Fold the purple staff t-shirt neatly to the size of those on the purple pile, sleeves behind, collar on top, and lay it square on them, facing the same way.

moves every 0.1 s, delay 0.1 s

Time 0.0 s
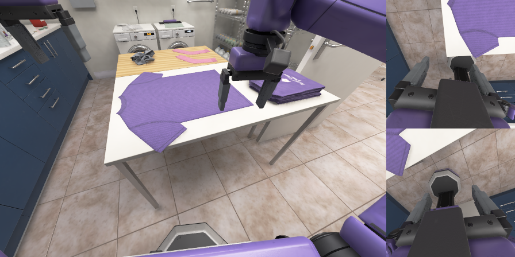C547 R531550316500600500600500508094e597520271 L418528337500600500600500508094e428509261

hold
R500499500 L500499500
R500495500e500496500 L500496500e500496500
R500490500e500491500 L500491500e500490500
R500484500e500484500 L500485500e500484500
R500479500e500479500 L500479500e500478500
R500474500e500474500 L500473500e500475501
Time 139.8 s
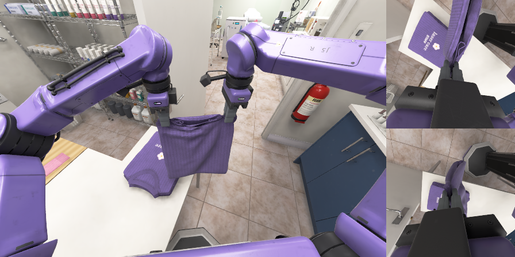C546 R530574330500600500508500400009e595524279 L476574326500600500508500400009e407550291

hold
hold
hold
hold
hold
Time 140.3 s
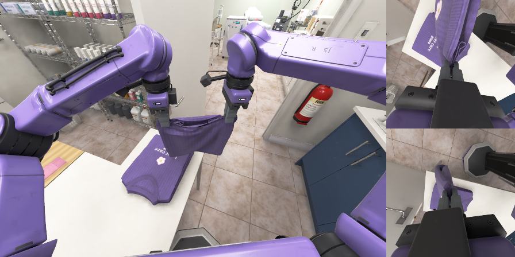C546 R530574330500600500508500400009e596524279 L476574325500600500508500400009e406550291

hold
hold
hold
hold
hold
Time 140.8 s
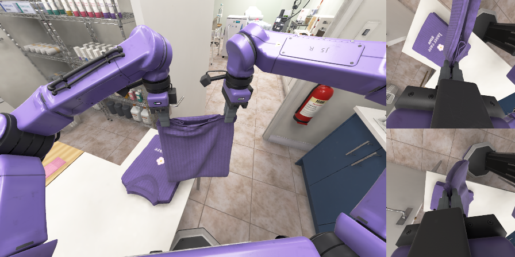C547 R530575330500600499508499400009e595524277 L476575326500600499508499400009e407550289

hold
hold
hold
hold
hold
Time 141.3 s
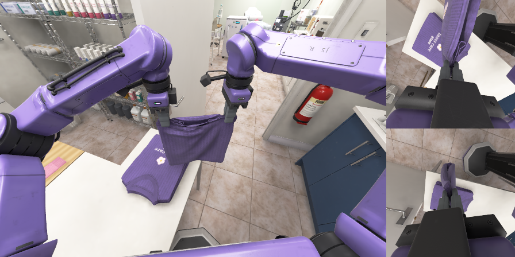C547 R530575330500600500508500400009e595524277 L476575326500600500508500400009e407550289

hold
hold
hold
hold
hold
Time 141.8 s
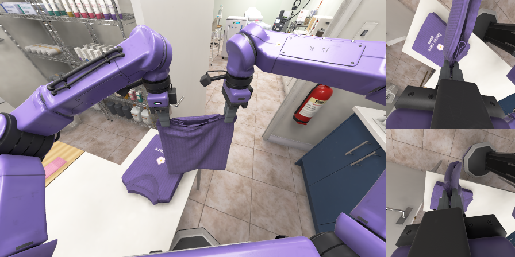C547 R530575330500600500508500400009e595524278 L476575326500600500508500400009e407550289

hold
hold
hold
hold
hold
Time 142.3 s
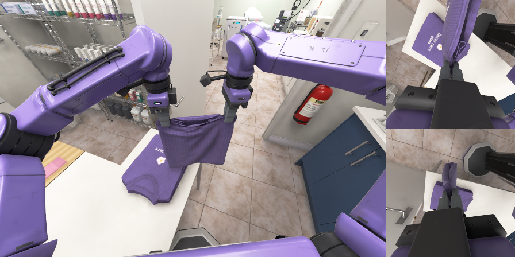C547 R530575330500600500508500400009e595524278 L476575326500600500508500400009e407550290

hold
hold
hold
hold
hold
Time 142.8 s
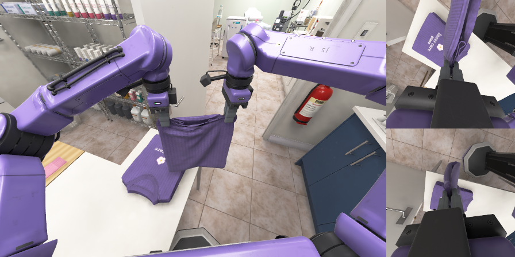C547 R530575330500600500508500400009e595524278 L476575326500600500508500400009e407550290

hold
hold
hold
hold
hold
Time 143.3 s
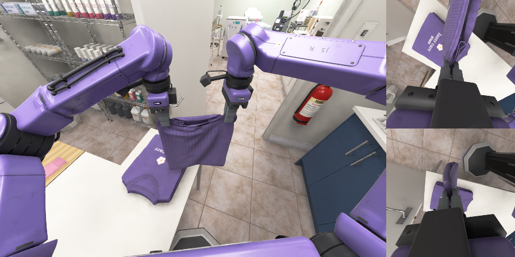C547 R530575330500600500508500400009e595524278 L476575326500600500508500400009e407550290

hold
hold
hold
hold
hold
hold
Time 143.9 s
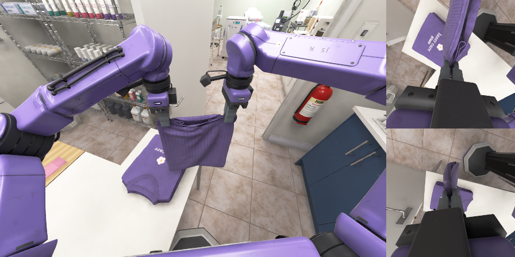C547 R530575330500600500508500400009e595524278 L476575326500600500508500400009e407550290

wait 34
R498500502501501500500 L498500504501501500500
R495500505502502500500 L495500509502502500500e498499499
R492500508503503500500 L492500514503503500500e497498498
R490500510503504500500 L490500517503504500500
R489500511503505500500 L489500519503505500500
